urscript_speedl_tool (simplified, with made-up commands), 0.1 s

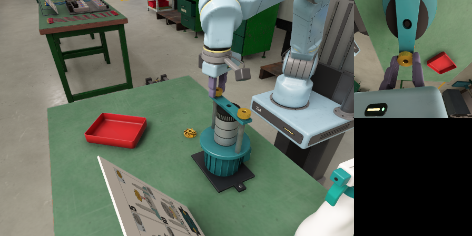R 88 307 542, 0 100 0, -73 0 -69, 27. Camera 1364, -1 58 81, 100 2 0

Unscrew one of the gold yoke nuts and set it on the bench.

speedl(in_tool([0.024, -0.002, 0.000, 0.02, 0.08, -2.18]), a=5)
rq_move(255)
